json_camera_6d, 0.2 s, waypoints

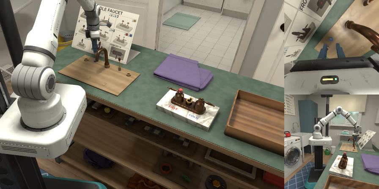R -277 -267 1387, -7 79 61, 32 60 -74, 30. Base. Camera 753, 6 -79 -61
{"arm": {"position": [-0.277, -0.267, 1.387], "rotation": [0.946, -0.142, 0.293, 0.317, 0.599, -0.735], "gripper": 0.030}, "base": [0.000, 0.000, 0.000]}

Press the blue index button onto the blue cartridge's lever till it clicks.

{"arm": {"position": [-0.282, -0.247, 1.405], "rotation": [0.945, -0.143, 0.293, 0.318, 0.603, -0.731], "gripper": 0.030}, "base": [0.000, 0.000, 0.000]}
